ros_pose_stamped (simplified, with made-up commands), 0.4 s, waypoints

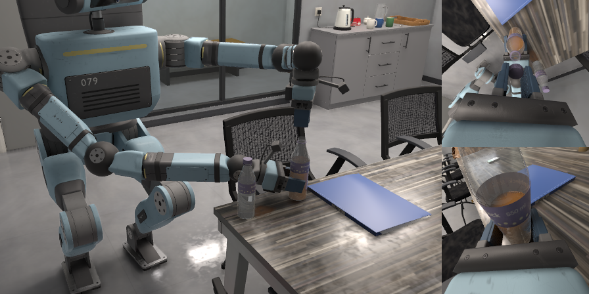R 709 336 53, 54 81 -22, 83 -55 0, 50. L 707 333 238, 0 0 -100, 67 -74 0, 25. Camera 1541 -450 650, -78 49 -40, 53 85 0
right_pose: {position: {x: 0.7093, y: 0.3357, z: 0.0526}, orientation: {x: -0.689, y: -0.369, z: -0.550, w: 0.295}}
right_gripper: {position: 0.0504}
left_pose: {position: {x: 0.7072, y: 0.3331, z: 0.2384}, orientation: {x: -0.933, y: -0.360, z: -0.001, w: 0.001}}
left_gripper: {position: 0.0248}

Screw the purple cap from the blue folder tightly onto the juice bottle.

right_pose: {position: {x: 0.7092, y: 0.3356, z: 0.0528}, orientation: {x: -0.689, y: -0.370, z: -0.550, w: 0.294}}
right_gripper: {position: 0.0468}
left_pose: {position: {x: 0.7063, y: 0.3310, z: 0.2384}, orientation: {x: -0.933, y: -0.359, z: -0.001, w: 0.000}}
left_gripper: {position: 0.0000}
